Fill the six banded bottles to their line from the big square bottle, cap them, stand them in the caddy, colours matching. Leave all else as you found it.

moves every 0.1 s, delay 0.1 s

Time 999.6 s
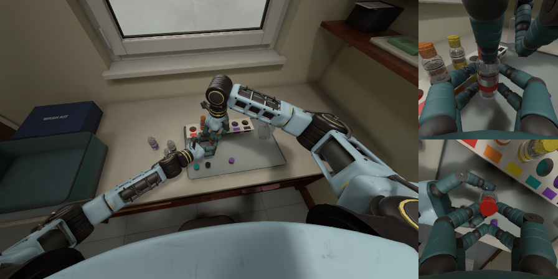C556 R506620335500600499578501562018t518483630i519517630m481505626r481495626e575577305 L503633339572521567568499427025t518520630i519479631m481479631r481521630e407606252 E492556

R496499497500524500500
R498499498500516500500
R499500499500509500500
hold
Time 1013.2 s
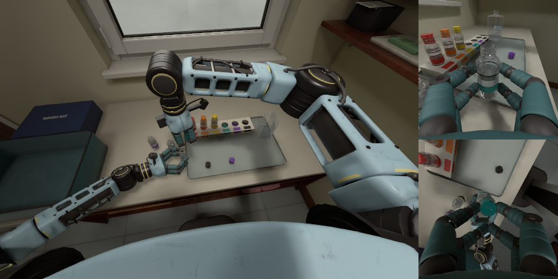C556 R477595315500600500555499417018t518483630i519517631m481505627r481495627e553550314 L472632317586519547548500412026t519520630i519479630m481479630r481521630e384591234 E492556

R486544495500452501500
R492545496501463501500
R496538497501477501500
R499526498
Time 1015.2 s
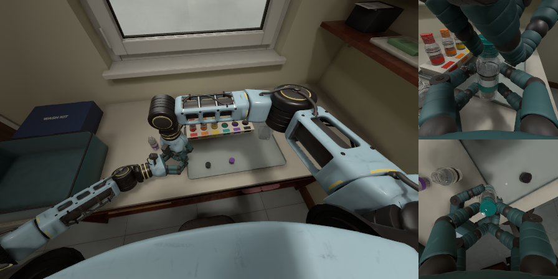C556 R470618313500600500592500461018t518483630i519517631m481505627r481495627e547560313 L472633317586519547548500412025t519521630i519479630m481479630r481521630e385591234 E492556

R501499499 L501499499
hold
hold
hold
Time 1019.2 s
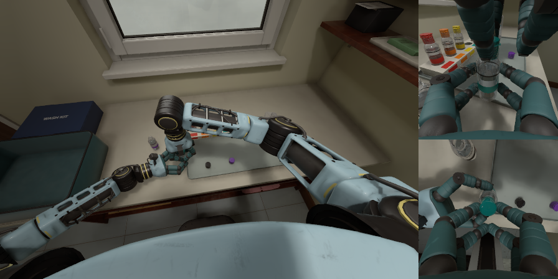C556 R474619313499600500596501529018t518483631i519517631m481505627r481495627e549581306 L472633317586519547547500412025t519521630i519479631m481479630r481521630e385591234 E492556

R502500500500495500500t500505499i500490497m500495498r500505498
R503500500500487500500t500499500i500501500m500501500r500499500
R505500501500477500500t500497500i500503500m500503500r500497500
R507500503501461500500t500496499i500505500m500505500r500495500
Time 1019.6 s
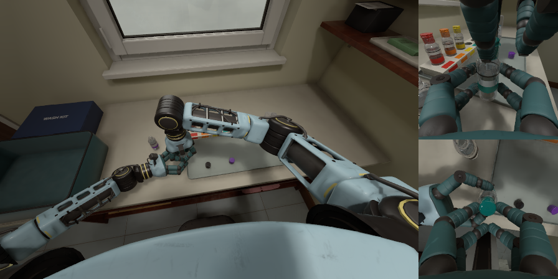C556 R474619313499600499593501537021t519481631i519518631m481507628r481493628e549581306 L472633317586519547548500412025t519520630i519479630m481479630r481521630e385591234 E492556

R509500505501446501500t500495500i500506500m500511502r500489502
R509499507501436501500t500495500i500504500m500512503r500488503
R508499509500433500500t500499501i500502500m500511503r500489503e509483508
R505499510500432500500t500501500
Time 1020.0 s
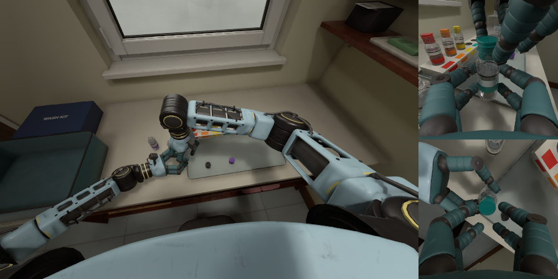C556 R477619315499600500553500585032t519475631i519523631m481517630r481483630e552578308 L472633317586519547548500412025t519520630i519479631m481479630r481521630e385591234 E492556

R503499511500431500500i500499500m500504501r500496501
R500499511500431500500 Lt500487496i500524490
R498499510501431501500m500502500r500498500
R496499509501431501500
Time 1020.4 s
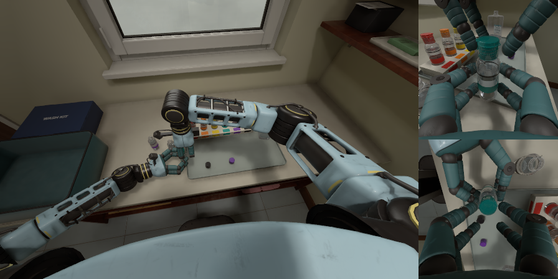C556 R477619319500600499476500597030t519477631i519523631m481522631r481478631e553573310 L472633317586519547548500412025t519520630i519479631m481479630r481521630e385591234 E492556

R494500508501431501500e495488503
R492499507501431500500e491486503
R492499505501432500500e490486503
R492499502500440500500
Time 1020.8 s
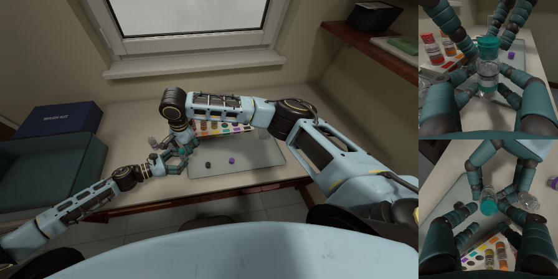C556 R475619321499600500418499557030t519477631i519523631m481523631r481477631e551569311 L472633317586519547548500412025t519520630i519479631m481479630r481521630e385591233 E492556

R493499501500451500500
R496499500500469500500
hold
hold
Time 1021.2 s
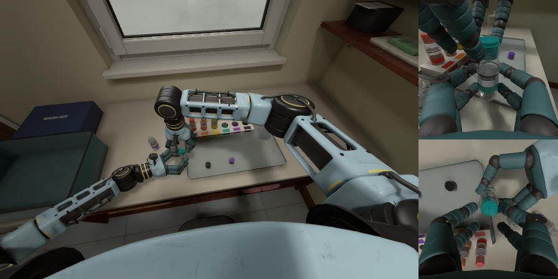C556 R472619322500600499400500498030t519477631i519523631m481523631r481477631e549566312 L472633317586519547548500412025t519520630i519479631m481479630r481521630e385591234 E492556

hold
hold
R501500498t500506500i500494499m500495500r500505500
R500501498t500511500m500489500r500511500
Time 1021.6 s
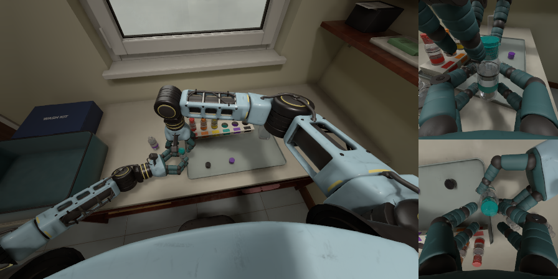C556 R472619322500600500400500495030t519477631i519523631m481523631r481477631e548566312 L472633317586519547548500412025t519520630i519479631m481479630r481521630e385591234 E492556

R500501498500501501500i500494500
Rt500499500i500501500m500495500r500505500
R501500499500502500500t500502499i500497499
R501500499500503500500t500511496i500484494m500489495r500511495
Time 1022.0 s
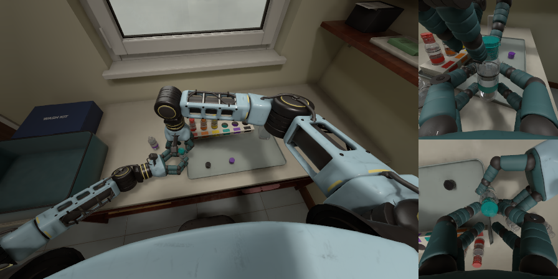C556 R472619322499600499400499496023t519482632i519521632m481514631r481486631e549566312 L472633317586519547548500412025t519520630i519479630m481479630r481521630e385591233 E492556

R501500499500504500500t500519492i500473488m500477488r500523488
R502500499500507500500t500523489i500467483m500472483r500528483
R504500499500516500500i500469484m500480488r500520488
R506499498500528500500t500520491i500470485m500482489r500518489
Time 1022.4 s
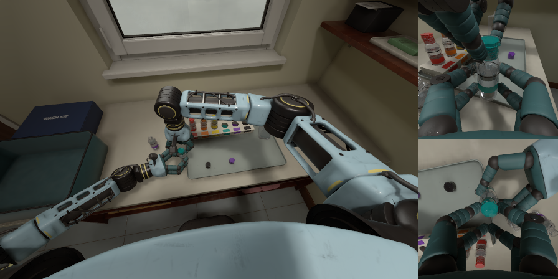C556 R472619322499600499400499503018t519485630i519519631m481505627r481495627e549566312 L472633317586519547548500412025t519520630i519479630m481479630r481521630e385591233 E492556

R507499497500541500500
R508500496500550500500m500483490r500517490
R508500495500556500500
R508500494500558500500e507508498
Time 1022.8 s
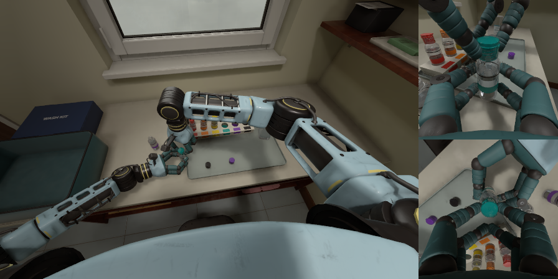C556 R474619321499600500409500541018t518485630i519519631m481505627r481495627e550568311 L472633317586519547548500412025t519520630i519479630m481479630r481521630e385591233 E492556

R507500493500559500500e506507498
R506500492500559500500e504507498
R505500491499559500500
R503499490499559500500
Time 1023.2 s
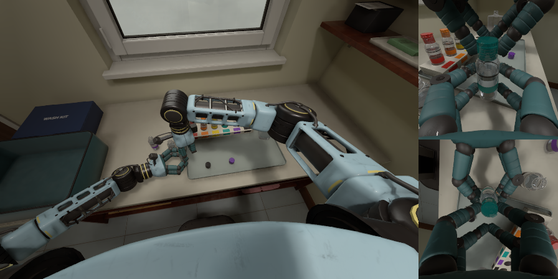C556 R476620319499600500464500593018t518485630i519519631m481505627r481495627e553571311 L472633317586519547548500412025t519520630i519479631m481479630r481521630e385592234 E492556

R501500491499557500500
R500500491500555500500
R499500492500548500500
R499499493500542500500
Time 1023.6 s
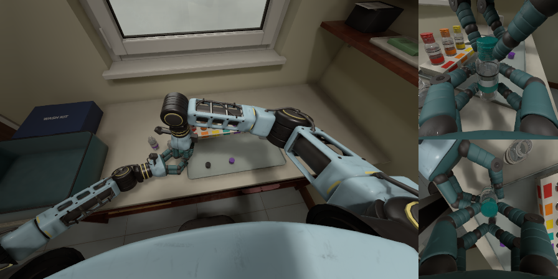C556 R476620316499600500529501596018t518485630i519519631m481505627r481495627e553575309 L472633317586519547548499412025t519520630i519479631m481479630r481521630e385591234 E492556

R499499495500535500500e496504498
R498500496500530500500
R498500496500527500500
R499500496499524500500
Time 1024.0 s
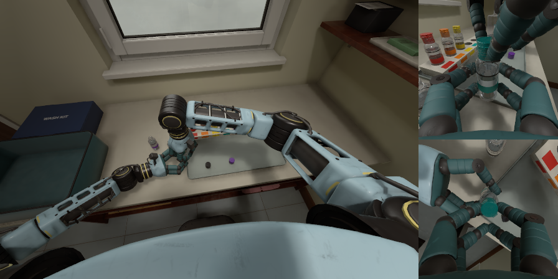C556 R476620315499600500562501578018t518485630i519519631m481505627r481495627e551578308 L472633317586519546547500412025t519520630i519479631m481479630r481521630e385591234 E492556

R500499498500516500500 Lt500488497i500525489
R501499499500509500500
hold
R501499499500500500500 L501499499500500500500
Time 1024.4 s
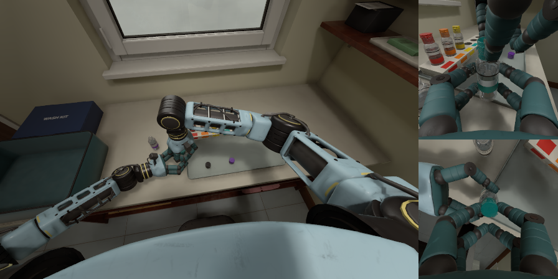C556 R475620314499600500577501563018t518485630i519519631m481505627r481495627e551579308 L472633317587520546547500412025t519520630i519479631m481479630r481521630e385591234 E492556

hold
hold
hold
hold
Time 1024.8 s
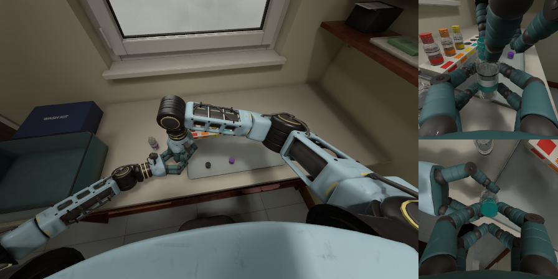C556 R475620314499600500577501564018t518485630i519519631m481505627r481495627e550579308 L472633317587520546547500412025t519520630i519479631m481479630r481521630e385591234 E492556

Rt501519492i499470485 Li500524489m500523491r500476490
Ri499470485 Lt500494499i500512496m500511497r500488496
Ri499470485 L500500499t500501500i500499500m500499500r500501500
Ri499470485 Lt500502500i500498500m500498500r500502500
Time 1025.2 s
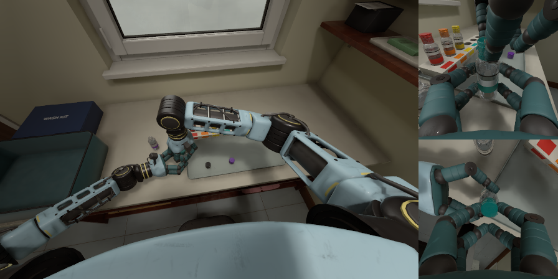C556 R475620314499600500577501564018t518485631i519519631m481505627r481495627e550579308 L472633317587520546547500412026t519521631i519478631m481478631r481521630e385591234 E492556

R502498500i499471485 L497499498t500504500i500496500m500496500r500504500
R504486502e502491504 L488497494t500512500i500490499m500490500r500512500
R506471505500499500500e505476510 L477495490500498500500t500513500i500488500m500488500r500513501
R509453508500497500500e508456516 L462498494500488500500t500509500i500492500m500492500r500508501
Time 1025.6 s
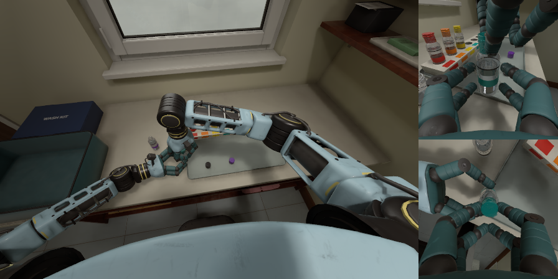C556 R476617314499600500577501564018t519485630i519519631m481505627r481495627e551578308 L469633316586520546547500412041t519529631i519471631m481471631r481528630e384590233 E492556

R512441510500496500500e510443517 L451503503501475500500t500503500i500497500m500497500
R515437514500495500500e513436514 L446509515502459500500
R520440518500495500500e517437509 L443513524502448501500
R527450526500494500500e522454504 L444517526501446500500
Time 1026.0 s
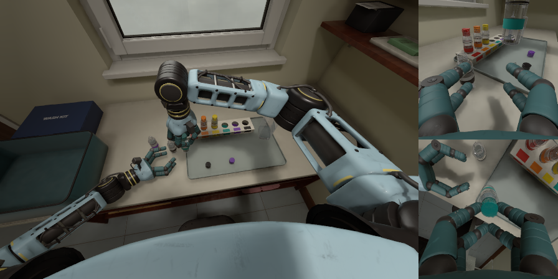C556 R479601318499600500574501567018t519485630i519519631m481505627r481495627e554561313 L456633318573518565566500425052t519534631i519466631m481466631r481534631e384589221 E492556

R534463534500494500500e525470500 L447518524501451500500
R541478543500493500500 L457516519501463500500
R546490548500492500500 L469512514501476500500
R548496551501492500500 L483507508500487500500
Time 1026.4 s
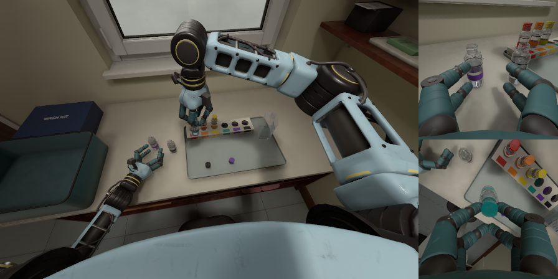C556 R491587331499600500568501573018t519485630i519519631m481505627r481495627e563549314 L435639328525517595597501475052t519534631i519466631m481466631r481534631e407605205 E492556

R548500551501492499500 L492503504
R548502550501492499500
R547505548501492499500
R543516544501493500500 L501499499501499500500
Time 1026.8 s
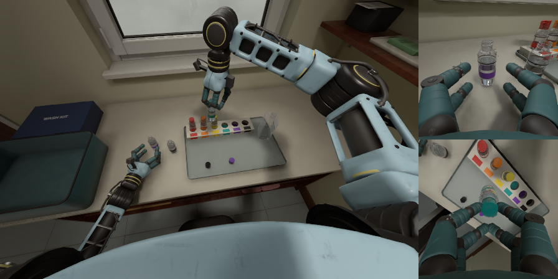C556 R507587348499600500561501579018t519485630i519519631m481505627r481495627e572549312 L432640330518517597598501482052t519534631i519466631m481466631r481534631e413608203 E492556

R538529539501493500500
R529545530501494499500e508516497
R521556522502494499500e505519498
R515559516502495499500
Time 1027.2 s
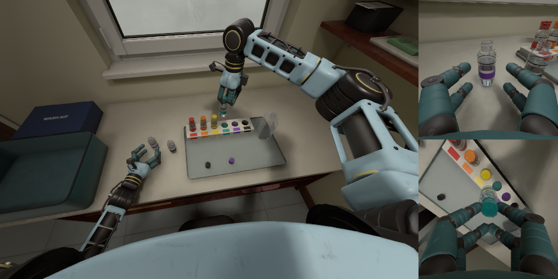C556 R519597361499600500555501584018t519485630i519519631m481505627r481495627e576552311 L432640330517516597598501483052t519534631i519466631m481466631r481534631e414609203 E492556

R511556511502496500500
R508545508
R506534505501499500500
R503520502
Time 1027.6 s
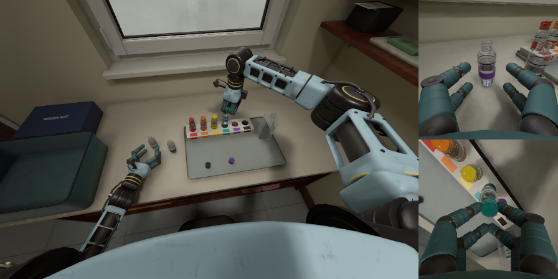C556 R523615366500600501551499586018t519485630i519519631m481505627r481495627e577559310 L432640329517516597599501483052t519534631i519466631m481466631r481534631e415609203 E492556

hold
hold
hold
Rt500518492i499470484
